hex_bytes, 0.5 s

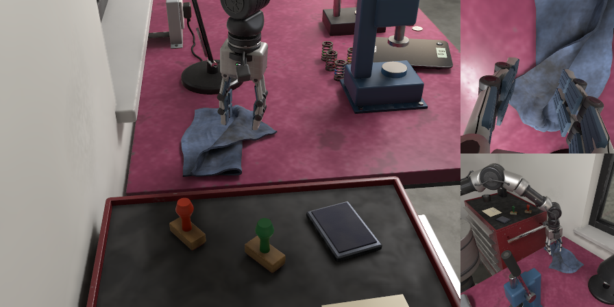R -1 610 982, -6 100 2, -96 -6 27, 54. Camera 1519, -2 59 81, 100 4 0

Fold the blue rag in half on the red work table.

51A6128B77957FD9838CB
